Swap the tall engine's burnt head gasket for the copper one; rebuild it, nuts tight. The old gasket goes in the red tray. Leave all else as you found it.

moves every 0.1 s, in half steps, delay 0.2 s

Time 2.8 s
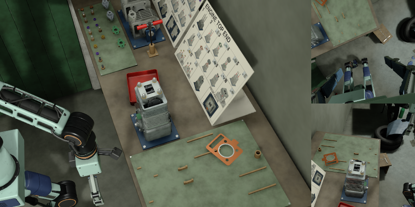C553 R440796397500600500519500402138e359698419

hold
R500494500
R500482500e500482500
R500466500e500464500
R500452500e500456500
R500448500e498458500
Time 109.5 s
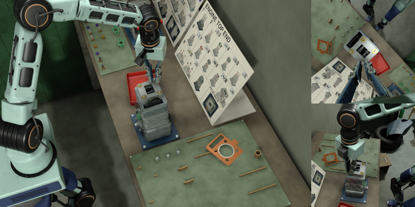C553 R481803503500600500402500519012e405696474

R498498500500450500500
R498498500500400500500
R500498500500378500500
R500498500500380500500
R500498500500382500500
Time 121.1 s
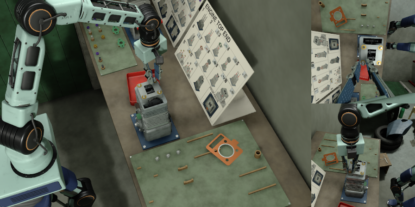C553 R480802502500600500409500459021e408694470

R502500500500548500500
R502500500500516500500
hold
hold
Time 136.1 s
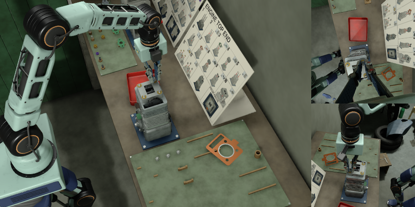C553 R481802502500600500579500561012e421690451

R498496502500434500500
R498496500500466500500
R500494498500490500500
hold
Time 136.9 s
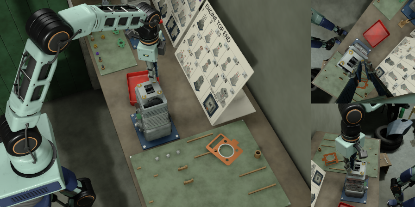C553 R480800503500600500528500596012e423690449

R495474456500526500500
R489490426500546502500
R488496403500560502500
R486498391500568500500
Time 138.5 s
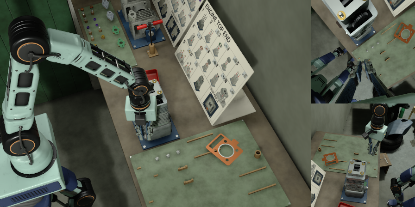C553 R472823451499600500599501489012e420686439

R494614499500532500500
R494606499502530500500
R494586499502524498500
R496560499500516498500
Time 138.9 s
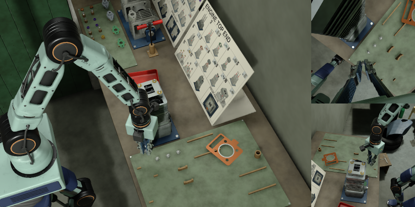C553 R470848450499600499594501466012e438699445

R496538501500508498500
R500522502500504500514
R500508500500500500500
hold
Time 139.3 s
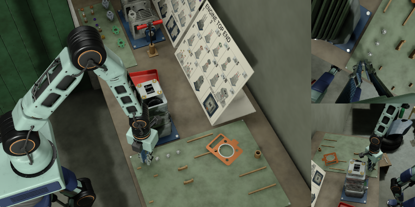C553 R469860450500600500590500456012e445705447

hold
R500502500
hold
hold
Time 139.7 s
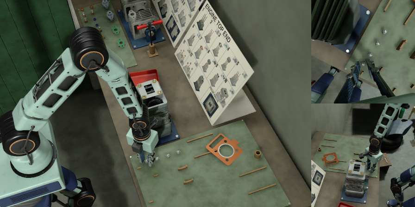C553 R469860450500600500590500456026e445706447

R500482500
R500456500500502500500
R502424500500512500500
R504402501500524500540
R506394501500530500540
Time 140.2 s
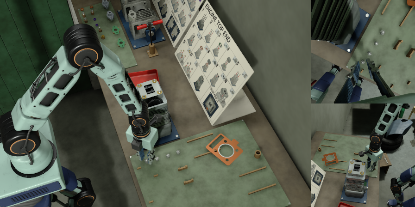C553 R470851450500600500588500453026e438699446

R506392501500532502540
R507390504500534502540
R507388504500536502540
R506390501500534502540
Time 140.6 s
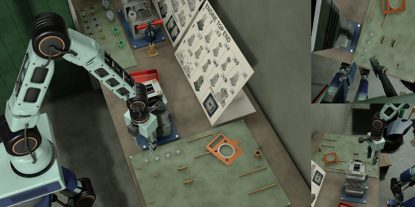C553 R471828451500600500574500433064e419687443

R507390504500534500540
R507404516500532500540
R508420530500528502527
R509440553498524502500
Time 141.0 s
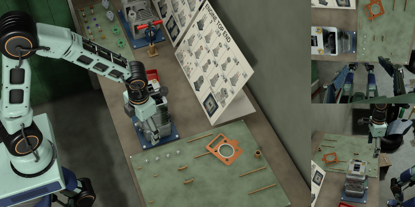C553 R473805452501600501556500417121e405681436

R507460571498520502500
R507478591500516500500e508510539
R508492604502514500500e516514550
R507500610500514500500e521518554
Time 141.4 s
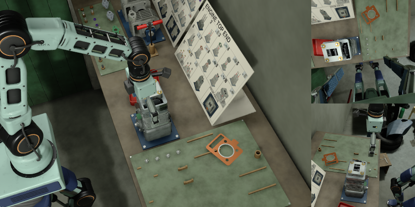C553 R475796467500600500542500409134e403681440

R507504602500512500500
R506514579502508500500
R503528552502506500500
R502554527
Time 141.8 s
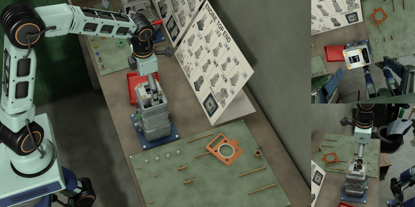C553 R476797488500600499534499406134e408685451

R502576509
R500584500
R500576498
R500558498
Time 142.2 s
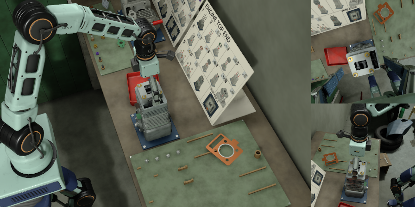C553 R477812492499600499532500405134e414690458

R500538500
R500516500
hold
R500500500
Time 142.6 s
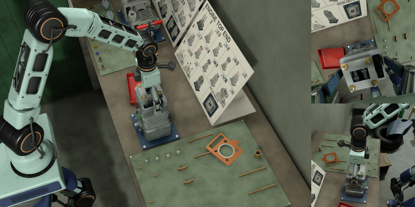C553 R477821491500600500533500405134e417693461

R500500500500500500460
R500500500500500500460
R500500500500500500460
R500500500500500500460
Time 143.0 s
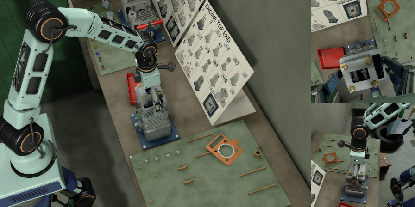C553 R477821491500600500533500405125e417693461

R500500502500500500460
R500500502500500500490
R500500502500500500490
R500500502500500500490
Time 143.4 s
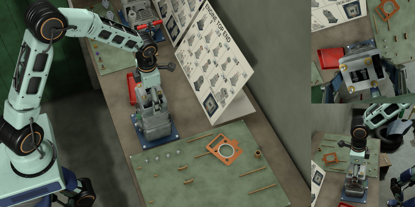C553 R477821491500600500532500405113e417693461

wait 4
R500494502
R500490502
R500484502
R500478500
R500472500
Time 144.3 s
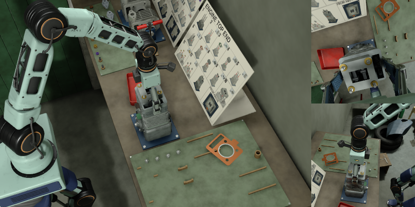C553 R477821491500600499532500405113e417693461

R500474498502500498500
R502472498
R500476500
R500480500
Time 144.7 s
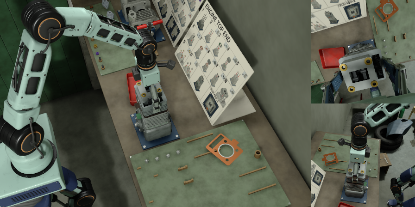C553 R477817491500600500533500405113e416691459

R498486500
hold
hold
hold
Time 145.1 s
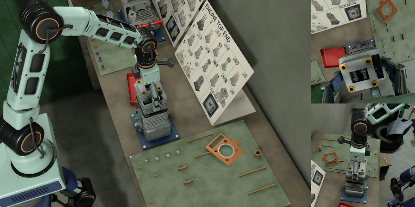C553 R477815491500600500533500405113e415691459

hold
hold
R498490498
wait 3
R498486500
R498482500
R498480500
R498480498
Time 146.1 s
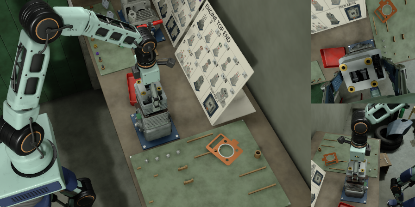C553 R477815491500600500532500405113e415690458

R498480498
R498478500
R498476500
R498476500
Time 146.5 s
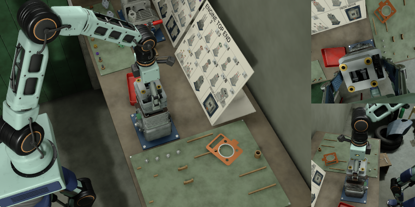C553 R477813491500600500533500405113e414689457

R498476498
R498476498
R498474500
R498470500
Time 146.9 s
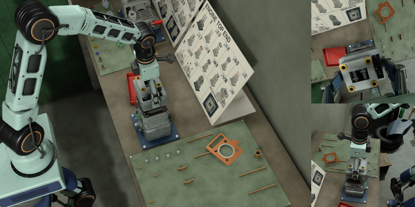C553 R477809491500600500533500405113e412688456

R500468500
R500468498
R500468498
R500466500
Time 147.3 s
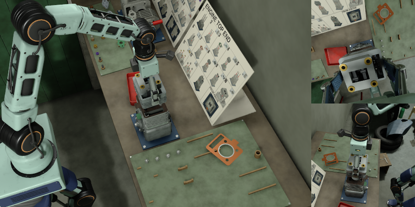C553 R477805491500600500533500405113e411687454

R498466500
R498466500
R498466500
R498466500
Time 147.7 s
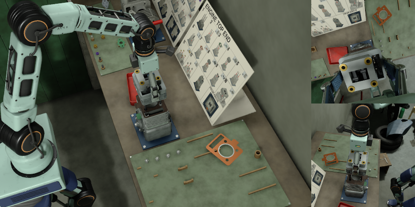C553 R477800491500600500533500405113e409686452

R498476500
hold
R500492498
hold
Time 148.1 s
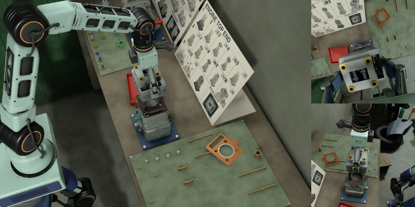C553 R477796491500600500533500405113e408685451

hold
hold
R498484498
R500478492
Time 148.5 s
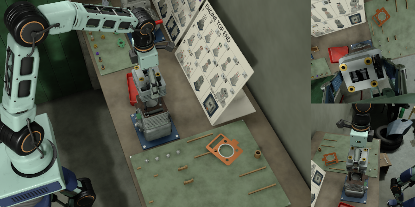C553 R477796491500600500533500405113e408685451

R503478478
R506486462
R512490445
R514490433
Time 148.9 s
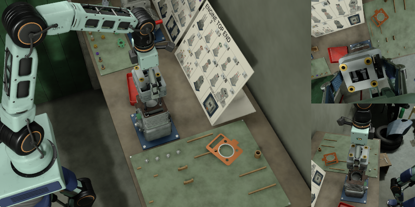C553 R477794487500600500533500405113e407684449

R516490426
R514490423
R514490425
R514490425
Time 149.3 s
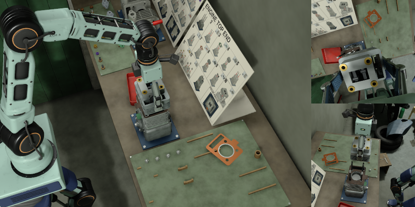C553 R481794471500600500533500405113e407683443

R516492424
R515496428
R514502433
R511508437
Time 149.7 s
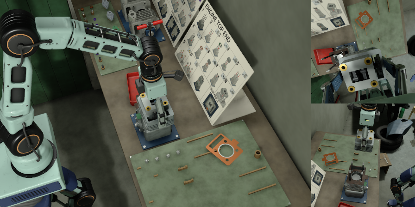C553 R484794455500600501533501406113e408682439

R510518443
R509528447
R510536455
R509544459e534514513
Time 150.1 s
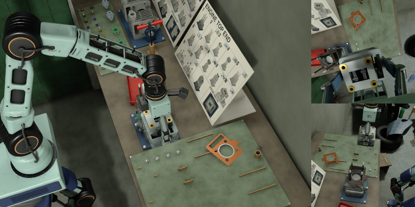C553 R487800442500600501533501405113e411683438

R508552465e539518517
R507556469e543520509
R505558468e544522503
R505558468e545524499
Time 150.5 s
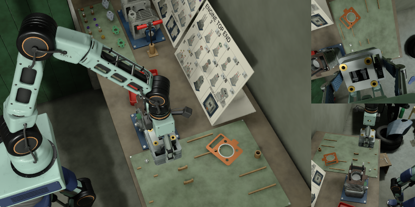C553 R488813434500600500533500405113e420687440

R505556468
R505556468
R505558468
R506560473
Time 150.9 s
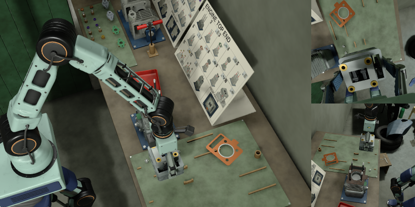C553 R490828427500600500532500405113e431693440

R505560478
R501560484
R500558490
R501554494
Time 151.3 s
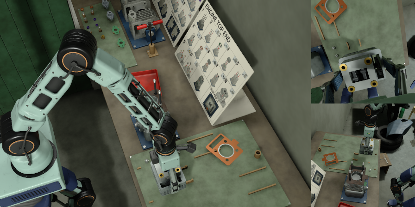C553 R491843422500600500533500405113e442701438

R500542498
R500528500
R500516500
R498510500
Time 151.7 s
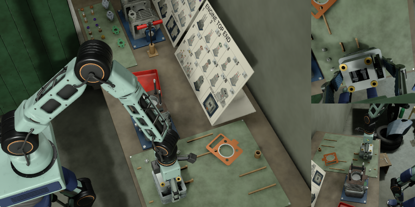C553 R491855421500600500532500405113e450708436

R498504500
R498500500
R500496500
R500496500
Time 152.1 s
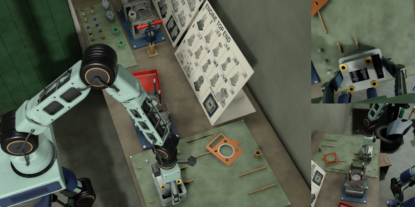C553 R491859421500600500532500405113e452710435

R498496500
R498504500500500500521
R498506502
hold
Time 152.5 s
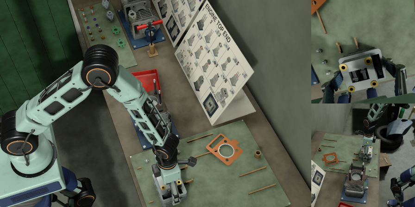C553 R491859421500600500532500405114e453711435

R498502500
hold
hold
hold
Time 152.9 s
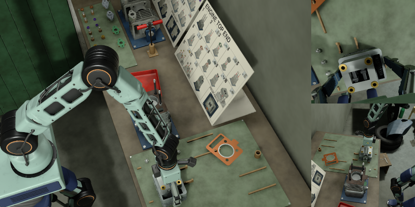C553 R491860421500600500533500405134e453711435

hold
R500480500
R500456500
R498428500
R498410502
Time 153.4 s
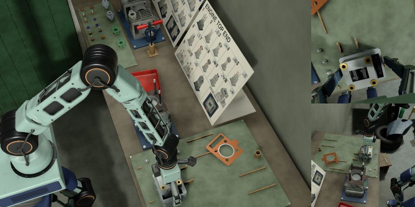C553 R491855421500600500532500405134e450708435

R493406515
R486416530500500500460
R478420544500500502460
R474418554500500502460
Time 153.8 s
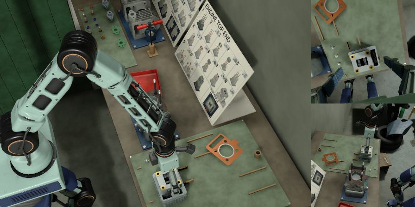C553 R489836425501600500532500405134e437696438

R473416562500500502460e422460520
R473418562500500502460
R473416562500500502460
R471418561500500500460
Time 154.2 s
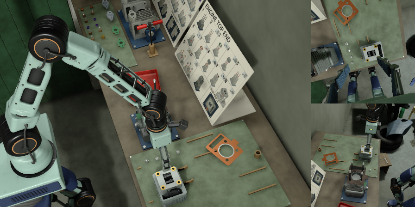C553 R484818437500600500532500405084e420687442

R470424563500500500472
R469432569
R468446575
R464462580
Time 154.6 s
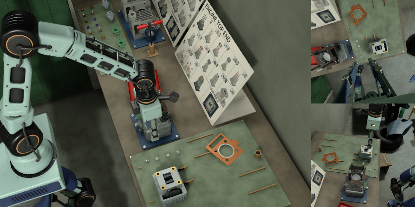C553 R478801451501600500532499405042e405681438

R461478588
R459490596
R459496598
R458502591
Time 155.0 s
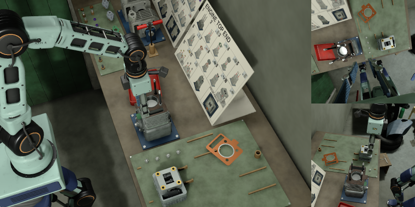C553 R469796470501600499532499405042e400680439

R463510578
R473522558
R489546530
R498570510
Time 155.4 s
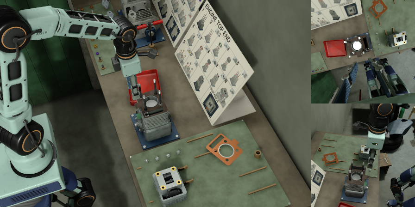C553 R462798487500600499532499405042e400681444

R500584500
R500582500502500500500e528520543
R500568500
R500550500
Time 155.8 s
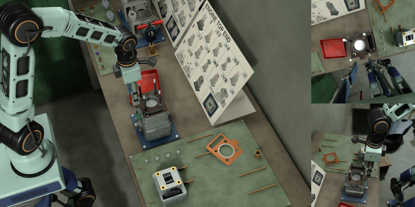C553 R462814488500600500532500405042e406685453

R500532498
R500522500
R500512500
R500504500
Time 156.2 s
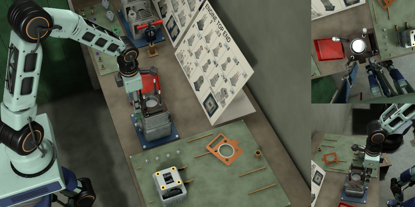C553 R462823488500600500532500405042e410688457

hold
R500500500500500500475
hold
hold
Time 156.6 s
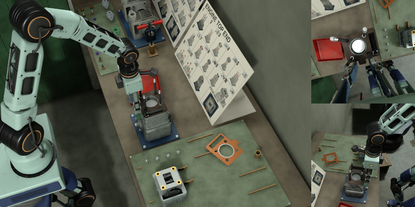C553 R462823488500600500532500405040e410688458

hold
hold
hold
hold
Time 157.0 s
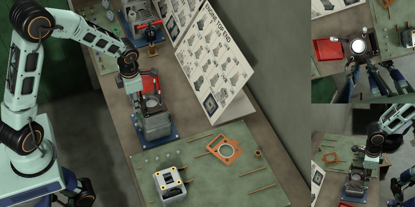C553 R462823488500600500532500405025e410688458

hold
hold
hold
R500498502
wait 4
R500492500
R500484500
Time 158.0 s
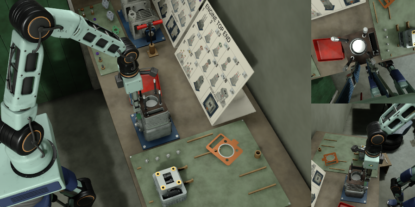C553 R462823488500600500532500405025e410688458

R500478500
R500472500
R500454500
R500436498
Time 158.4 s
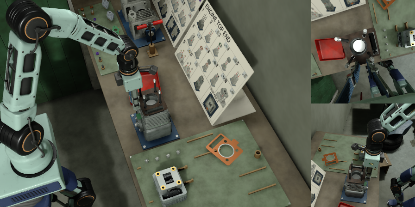C553 R462819488500600500532500405025e408687455

R500422498
R500422500
R500434500
R500448500
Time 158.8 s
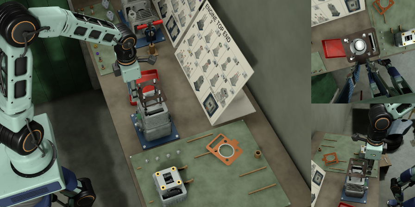C553 R462803488500600500532500405025e402682447

R500472500
hold
hold
hold
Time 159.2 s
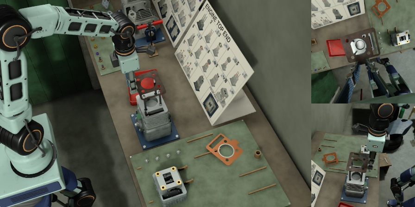C553 R462796488500600500532500405025e400681444

hold
R498498518
R493498541500502500500
R487498569500504500500
R483498588500506500500
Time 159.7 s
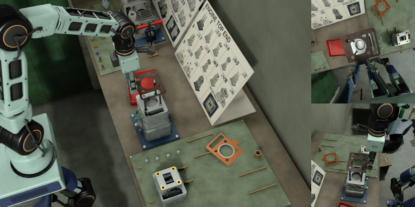C553 R461796491500600500532500405025e400682446

R481498598500508500500
R482498605502508498500
R482498603502506498500
R481500600502506500500e501528562
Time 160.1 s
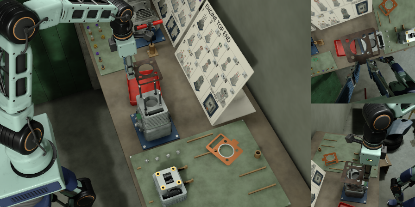C553 R458796510500600499527499404025e402686457

R482508592502506500500
R484518585502506498500
R490536565502506498500
R492554547502506500500
